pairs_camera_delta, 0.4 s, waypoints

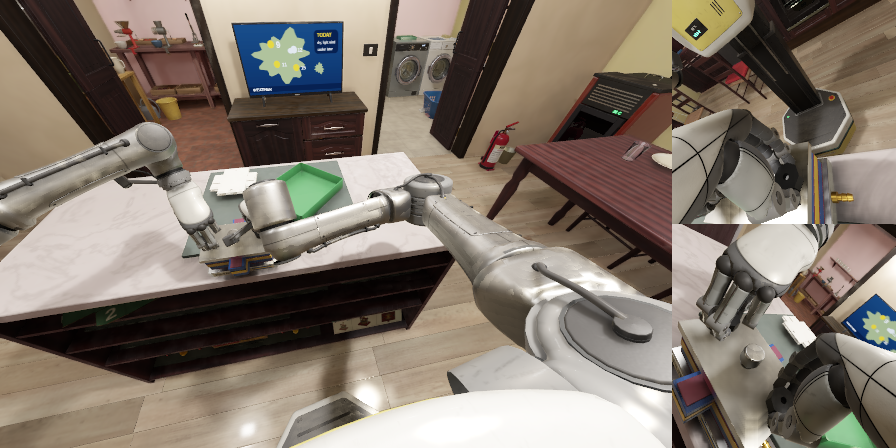R -201 20 599, -3 58 81, -61 -66 44, 25, tips 15 30 134, 26 72 135, 6 72 135, -11 47 60. L -334 38 582, -3 58 81, -62 -65 44, 25, tips 15 -29 134, 26 -71 135, 7 -70 135, -11 -45 62. Base. Head -19 46. Camera 565, 0 -69 -72

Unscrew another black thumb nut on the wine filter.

R: position x=-1 y=+0 z=+0 rotation rx=+1.3 ry=-23.8 rz=-33.5 grip=-15 thumb thumb_x=+2 thumb_y=+29 thumb_z=-10 index index_x=-2 index_y=-15 index_z=-5 middle middle_x=+0 middle_y=-15 middle_z=-6 ring ring_x=+0 ring_y=-1 ring_z=+0 | L: position x=+0 y=+1 z=-1 rotation rx=+1.7 ry=-27.6 rz=-38.7 grip=-15 thumb thumb_x=+2 thumb_y=-27 thumb_z=-10 index index_x=-3 index_y=+14 index_z=-4 middle middle_x=-1 middle_y=+12 middle_z=-5 ring ring_x=+0 ring_y=-1 ring_z=-1 | base forward=+0 left=+0 turn_left=+0.0 | head pan=+0.1 tilt=+0.0
